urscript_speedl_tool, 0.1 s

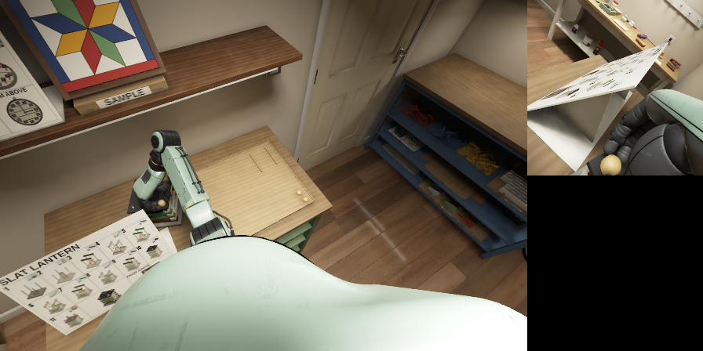R -387 746 376, -1 100 0, -76 0 -65, 25, tips 19 34 149, 30 78 150, 8 78 149, -13 48 79. Base. Camera 936, 0 83 55, 100 0 0

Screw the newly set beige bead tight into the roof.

speedl(in_tool([0.000, 0.000, 0.000, 0.03, 0.02, 0.17]), a=5)
rq_move(246)
set_thumb([0.000, 0.018, 0.000])
set_index([0.000, -0.017, 0.000])
set_middle([0.000, -0.020, -0.003])
set_ring([0.000, 0.000, 0.000])
set_base([0.000, 0.000, 0.00])
